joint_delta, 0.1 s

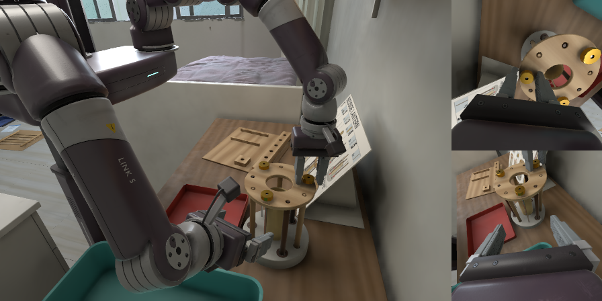R joints 13 59 58 28 -118 -67 -142, 508 -109 226, 5 82 -57, 100 -7 -1, 94. L joints -10 71 8 59 0 42 125, 573 102 226, -1 0 -100, -91 -43 1, 38. Torso joints 916. Base. Camera 666 -402 598, -46 72 -52, 86 51 -4

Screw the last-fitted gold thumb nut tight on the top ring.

L501500502497503502776500 B500500500
